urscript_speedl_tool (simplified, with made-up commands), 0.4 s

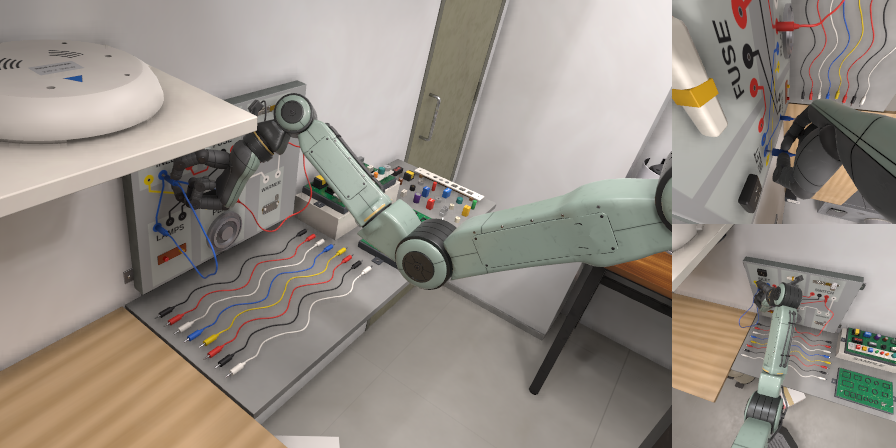R -239 503 823, -96 6 -29, 8 99 -6, 0, tips 22 42 129, 25 66 131, 9 53 80, -14 50 71. Base. Camera 790, 7 55 83, 99 -13 0

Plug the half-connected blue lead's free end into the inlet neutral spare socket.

speedl(in_tool([0.000, 0.000, 0.000, 0.00, 0.00, 0.00]), a=5)
rq_move(254)
set_thumb([0.000, 0.000, 0.000])
set_index([0.000, 0.000, 0.000])
set_middle([0.000, 0.000, 0.000])
set_ring([0.000, 0.000, 0.000])
set_base([0.000, 0.000, 0.000])
